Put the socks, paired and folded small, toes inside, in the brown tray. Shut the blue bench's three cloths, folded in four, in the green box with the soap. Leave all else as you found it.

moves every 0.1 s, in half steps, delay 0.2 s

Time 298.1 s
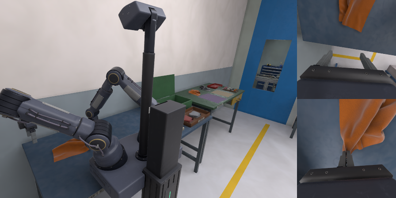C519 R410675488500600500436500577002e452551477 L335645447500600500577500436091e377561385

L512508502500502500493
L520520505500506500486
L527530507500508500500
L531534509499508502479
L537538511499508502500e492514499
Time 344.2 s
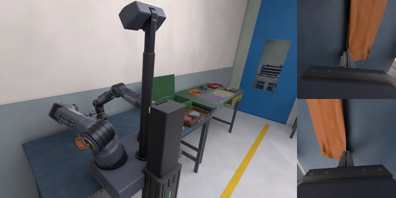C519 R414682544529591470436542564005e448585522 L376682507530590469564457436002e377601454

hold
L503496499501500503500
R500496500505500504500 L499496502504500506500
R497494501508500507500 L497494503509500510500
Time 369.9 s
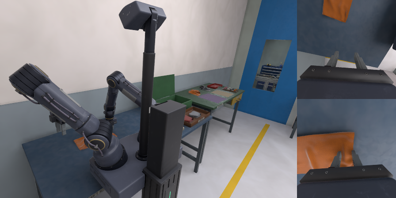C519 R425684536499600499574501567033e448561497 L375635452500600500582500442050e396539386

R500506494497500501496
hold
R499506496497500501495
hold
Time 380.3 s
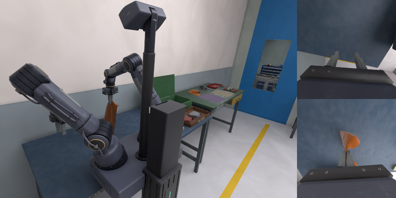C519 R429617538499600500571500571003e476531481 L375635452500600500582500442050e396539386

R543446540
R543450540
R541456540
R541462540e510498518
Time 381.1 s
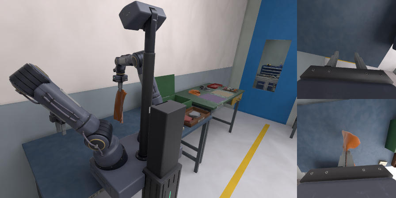C519 R446597555500600500571500571003e487526489 L375635452500600500582500442050e396539386

R554468553
R554470553
R554472553
R552474552e499510534 L503498499500498500500
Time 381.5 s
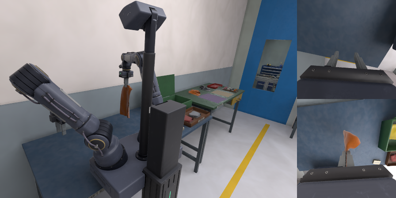C519 R456590565499600500571500571003e491526495 L375635452500600500582500442050e396539386

R549478549
R542482542501500498500
R541484540
R533486533
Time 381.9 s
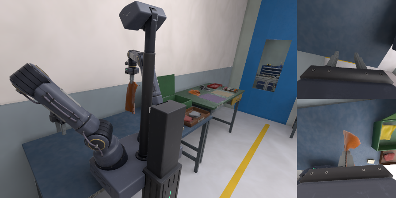C519 R466585576499600500571500571003e492528502 L376635452500600500582500443050e396539386

R527490524
R515496512
R508498503
hold
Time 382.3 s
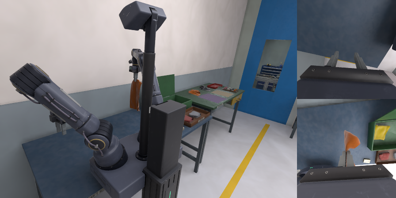C519 R473582583500600500571500571003e493530508 L376635452500600500582500443050e396539386

hold
hold
hold
hold
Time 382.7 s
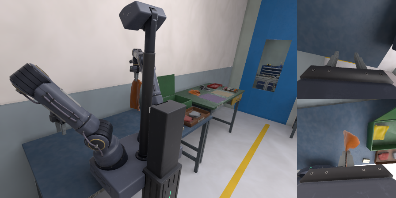C519 R474582584500600500571500571003e493530508 L376635452500600500582500443050e396539386

hold
hold
hold
hold
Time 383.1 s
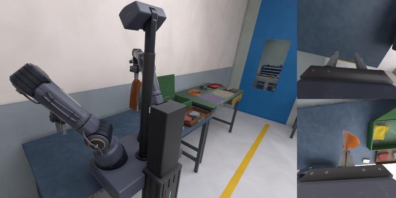C519 R474582584500600500571500571003e493530508 L376635452500600500582500443050e396539386

hold
hold
hold
hold
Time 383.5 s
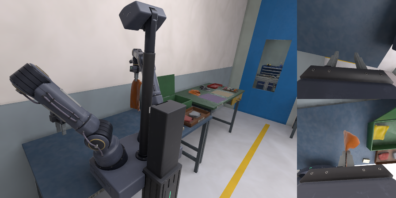C519 R474582584500600500571500571003e493530508 L376635452500600500582500443050e396539386

hold
hold
hold
hold
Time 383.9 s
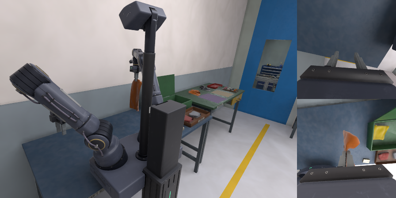C519 R474582584500600500571500571003e493530508 L376635452500600500582500443050e396539386

hold
hold
hold
hold
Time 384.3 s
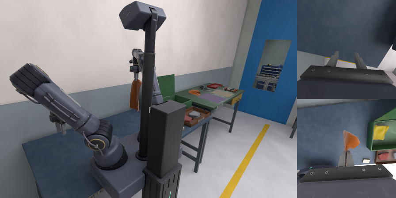C519 R474582584500600500571500571003e493530508 L376635452500600500582500443050e396539386

hold
hold
hold
hold
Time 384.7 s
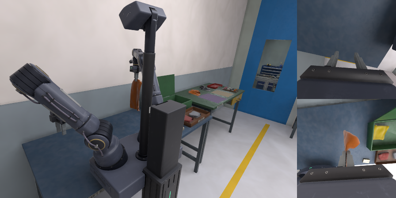C519 R474582584500600500571500571003e493530508 L376635452500600500582500443050e396539386

hold
hold
hold
hold
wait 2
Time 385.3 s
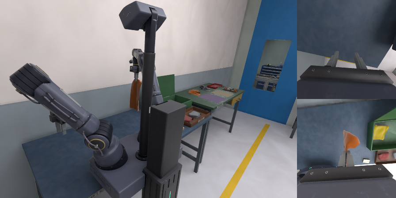C519 R474582584500600500571500571003e493530508 L376635452500600500582500443050e396539386

hold
B500499500
B499494500
B497486500
B495477500
B493468500
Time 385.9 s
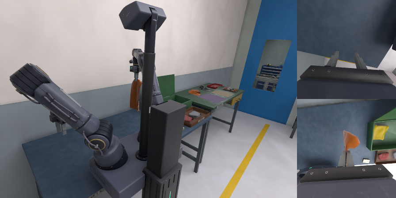C519 R474582584500600500571500571003e494530508 L376635453500600500582500443050e397539386

R506500502 B492460500
B490452500
B489446500
B487439500
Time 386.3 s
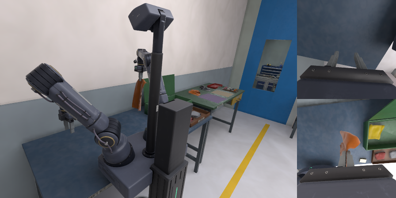C519 R485582591500600500571500571003e504530515 L387635459500600500582500443050e407539393

B486435500
B486432500
B486431500
B485428500
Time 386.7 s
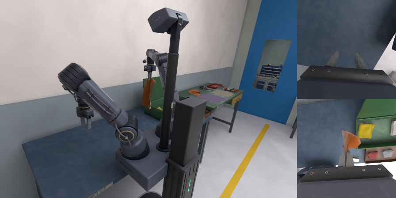C519 R506582605500600500571500571003e525530529 L408635473500600500582500443050e428539407

B485428500
B485429499
B486432499
B486435500
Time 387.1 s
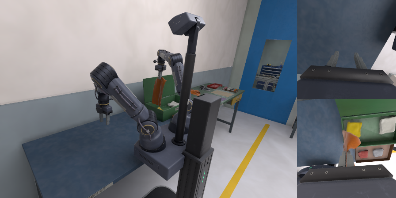C519 R531582621500600500571500571003e550530546 L433635490500600500582500443050e453539423

B488441500
B489446500
B490453500
B492461500
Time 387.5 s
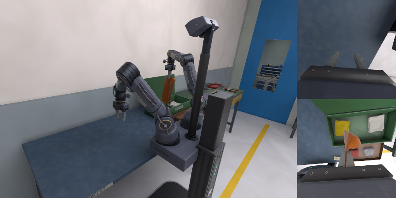C519 R555582637500600500571500571003e574530561 L456635505500600500582500443050e476539439

B493468500
B495476500
B497486500
hold
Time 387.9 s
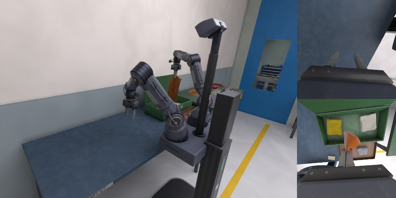C519 R569582647500600500571500570003e588530571 L471635515500600500582500443050e491539448

hold
hold
hold
hold
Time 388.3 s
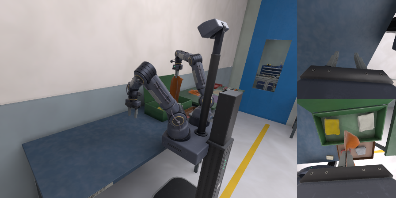C519 R572582648500600500571500570003e591530573 L473635517500600500582500443050e494539450

hold
hold
hold
hold
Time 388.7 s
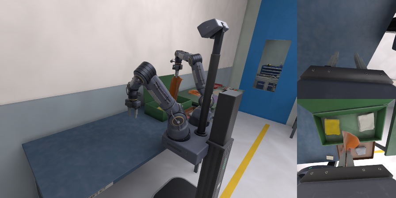C519 R572582648500600500571500570003e591530572 L473635517500600500582500443050e494539450

hold
hold
hold
hold
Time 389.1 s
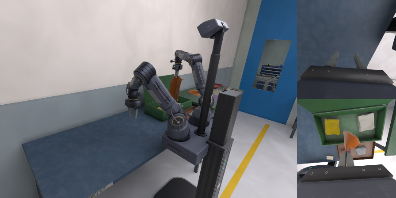C519 R572582648500600500571500570003e591530572 L473635517500600500582500443050e494539450

hold
hold
hold
hold
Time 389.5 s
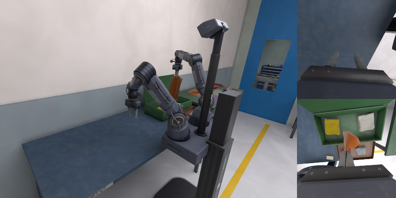C519 R572582648500600500571500570003e591530572 L473635517500600500582500443050e494539450

hold
hold
hold
hold
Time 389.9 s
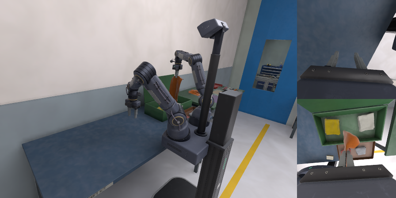C519 R572582648500600500571500570003e591530572 L473635517500600500582500443050e494539450

hold
hold
hold
hold
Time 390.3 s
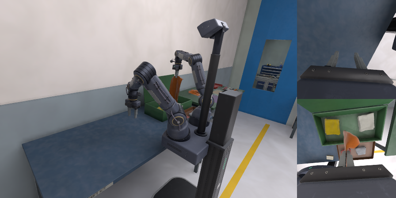C519 R572582648500600500571500570003e591530572 L473635517500600500582500443050e494539450

hold
hold
hold
hold
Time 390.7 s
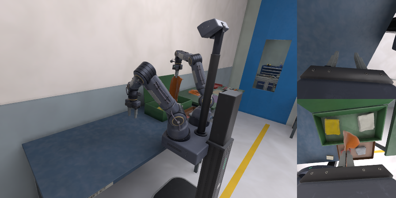C519 R572582648500600500571500570003e591530572 L473635517500600500582500443050e494539450

hold
hold
R484500498
R466500499
R452500498
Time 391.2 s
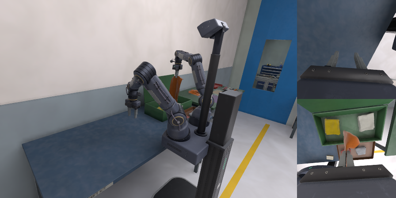C519 R572582648500600500571500570003e591530572 L473635517500600500582500443050e494539450

R448500499
R445500500
R443500499
R446500498499498502500
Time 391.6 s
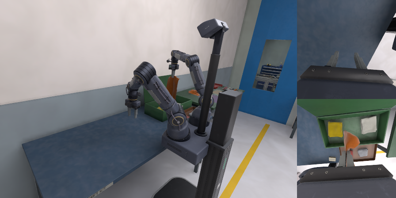C519 R561582648500600500571500570003e586532574 L473635517500600500582500443050e494539450

R449502499
R456504499
R462504499
R470508500
